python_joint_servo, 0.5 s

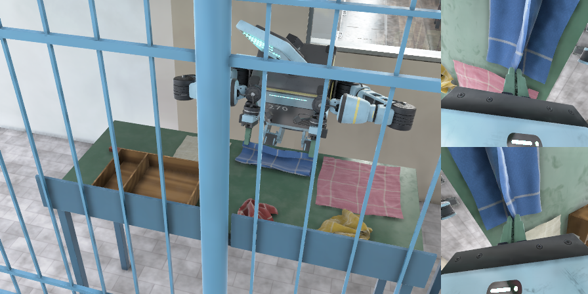R joints 135 36 -85 132 81 -96 7, 436 -116 49, 37 -1 -93, 93 -1 37, 2. L joints 138 46 -88 136 82 -90 -2, 440 159 49, 37 -2 -93, -93 2 -37, 2. Torso joints 274. Base. Camera 2024 281 1170, -78 -25 -58, -31 95 0
right.servo_j([2.354, 0.623, -1.480, 2.312, 1.420, -1.672, 0.117])
right.gripper.move(0.002)
left.servo_j([2.407, 0.801, -1.536, 2.365, 1.434, -1.574, -0.029])
left.gripper.move(0.002)
torso.move(0.274)
base.move(0.000, 0.000, 0.000)

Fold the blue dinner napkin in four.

right.servo_j([2.323, 0.619, -1.544, 2.383, 1.352, -1.646, 0.196])
right.gripper.move(0.005)
left.servo_j([2.373, 0.810, -1.594, 2.441, 1.356, -1.547, 0.042])
left.gripper.move(0.005)
